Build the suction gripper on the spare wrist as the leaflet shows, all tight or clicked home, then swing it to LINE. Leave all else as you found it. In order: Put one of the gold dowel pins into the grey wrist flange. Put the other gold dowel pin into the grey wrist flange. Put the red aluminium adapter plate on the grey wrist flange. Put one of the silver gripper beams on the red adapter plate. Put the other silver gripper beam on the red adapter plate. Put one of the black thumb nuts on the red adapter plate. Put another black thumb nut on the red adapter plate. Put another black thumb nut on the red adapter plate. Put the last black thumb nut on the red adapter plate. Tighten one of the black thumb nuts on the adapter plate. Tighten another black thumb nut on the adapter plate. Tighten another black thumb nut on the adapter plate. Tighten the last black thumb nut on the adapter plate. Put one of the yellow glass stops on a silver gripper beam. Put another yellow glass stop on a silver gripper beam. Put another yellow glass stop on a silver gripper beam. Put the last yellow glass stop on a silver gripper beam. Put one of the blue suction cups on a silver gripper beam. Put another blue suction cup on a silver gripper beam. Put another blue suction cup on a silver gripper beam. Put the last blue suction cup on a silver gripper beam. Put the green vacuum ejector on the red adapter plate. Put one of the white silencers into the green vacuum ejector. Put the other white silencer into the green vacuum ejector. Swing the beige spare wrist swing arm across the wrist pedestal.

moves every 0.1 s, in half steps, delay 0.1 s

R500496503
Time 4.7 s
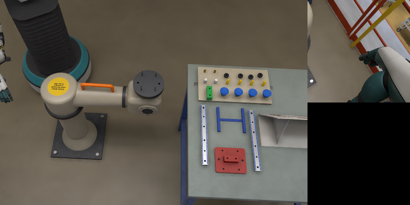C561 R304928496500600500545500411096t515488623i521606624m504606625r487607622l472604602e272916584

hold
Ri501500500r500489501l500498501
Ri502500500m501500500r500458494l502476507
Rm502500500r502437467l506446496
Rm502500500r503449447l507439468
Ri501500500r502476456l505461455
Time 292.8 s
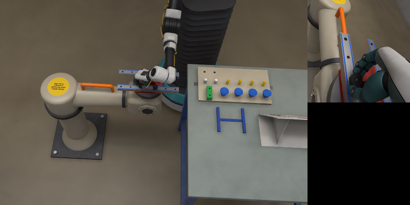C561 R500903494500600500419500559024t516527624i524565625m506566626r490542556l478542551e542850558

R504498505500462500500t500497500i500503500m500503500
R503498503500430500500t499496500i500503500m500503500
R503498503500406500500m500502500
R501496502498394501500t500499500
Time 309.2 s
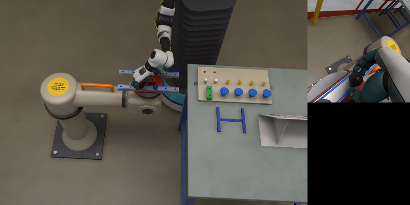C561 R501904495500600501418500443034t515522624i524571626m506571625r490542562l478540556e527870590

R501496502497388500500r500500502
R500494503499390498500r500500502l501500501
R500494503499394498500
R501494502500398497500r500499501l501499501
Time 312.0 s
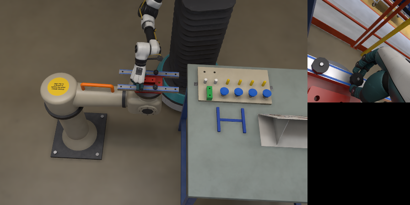C561 R501903495501600499461500408023t515529624i524566626m506567625r490542557l478541551e517869596

R501498502501614502500t501502499i499497499m500497499r500501500l500500501
R501498502501616502500t501501499i499498499m500498499r500500502
R503498503501616502500r500500503l501499503
R503496503503616500500t500504499i499497499m500497499r500499503
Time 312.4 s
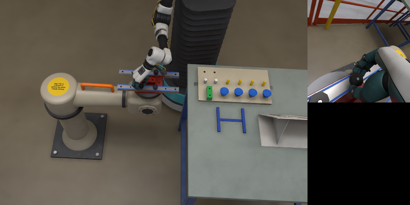C561 R500904495501600499408500462025t516527624i524566625m506567625r490542558l478541552e534869582

R504496502504614502500t501509498i499495499m500495498r500500501l501499501
R504496502504608502500t501514496i499492498m500493497r500500499l500500499
R503496503501600502500t501514497r500501498l500501498
R503494503500576500500t501514496i499492498m500492497r500501498
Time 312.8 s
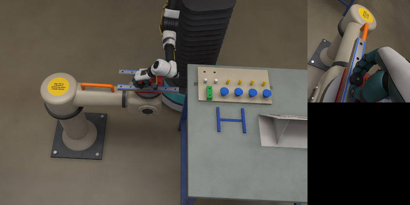C561 R500904494500600499407500536023t516528624i523566625m506566624r490542559l478541553e541856563

R504494505500540500500t501509498i499495499m500495499r500501498l500501498
Rt501508498r500501498
hold
hold
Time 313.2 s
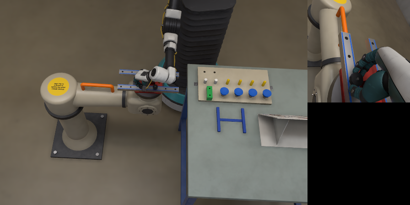C561 R501904494500600499419500559023t516528624i524566625m507566625r490543556l478542551e542851558

R503496503500496500500t500507499i499496499m499496499
R503496503500488500500t500502500i500499500m500499500
R503496503500458500500t500499500i500501500m500501500
R503496503500428500500t500497500i500503500m501503500
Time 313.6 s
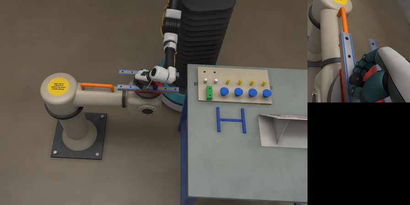C561 R501904494500600499416500554024t517527624i524567626m506567625r490543556l478542551e541854561

R503496503500406500500t499497500i500503500m500504500
R503496503500396500500m500503500
R501496504498390501500
R500496503498388501500i500501500r500499502l500499501
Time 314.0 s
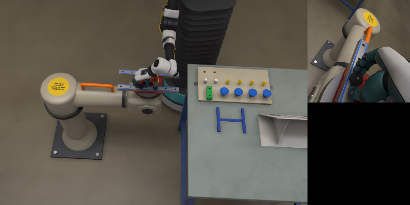C561 R501904495501600500400501493031t516524624i524570626m507570625r490543556l478542551e536867579

R500496503498388501500t499499500r500498503l501498503
R500496503500390500500r500497504l501498503
R501496502500390500500t499499500r500499506l501499505
R501496502500388500500r500499505l500499504
